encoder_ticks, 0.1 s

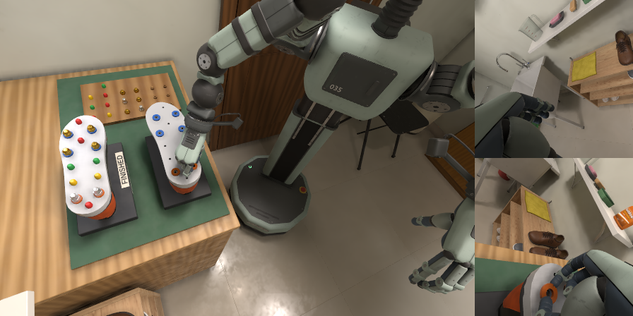R joints 136 -11 -41 123 -44 15 -12, 479 -307 178, 0 0 -100, 100 1 0, 8, tips 14 24 91, 15 52 92, 6 37 55, -8 36 48. L joints 150 21 49 97 56 -18 -17, 545 136 379, 0 0 -100, -100 0 0, 81, tips 13 10 103, 18 -89 104, 3 -89 105, -11 -90 102. Torso joints 810. Base. Camera 750 -158 737, -53 -8 -84, -38 91 15
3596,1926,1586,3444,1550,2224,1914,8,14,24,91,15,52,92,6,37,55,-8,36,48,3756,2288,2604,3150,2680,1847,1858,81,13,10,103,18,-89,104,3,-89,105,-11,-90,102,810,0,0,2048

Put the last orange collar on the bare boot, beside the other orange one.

3589,1929,1588,3442,1552,2230,1913,0,15,26,89,16,48,91,6,37,55,-8,35,49,3756,2289,2604,3150,2680,1848,1858,81,13,10,103,18,-89,104,3,-89,105,-11,-90,102,810,0,0,2048
